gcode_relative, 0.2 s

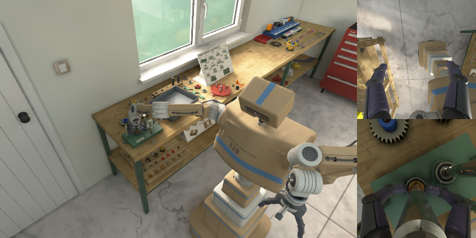R 280 -723 38, -18 -33 -93, -87 50 0, 40, tips 0 -29 130, 0 28 130. L 329 281 366, 0 0 -100, 0 -100 0, 126, tips 0 75 146, 0 -74 147. Base. Camera 836 300 1151, -51 -55 -66, -73 68 0

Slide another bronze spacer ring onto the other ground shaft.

T1 G91 G1 X-0.4 Y0.2 Z12.9 A0.0 B0.0 C0.0 S43.7
T1 M100 (thumb) 0.0 -1.4 0.1
T1 M100 (index) 0.0 1.5 0.0
T2 G91 G1 X0.0 Y-0.3 Z0.1
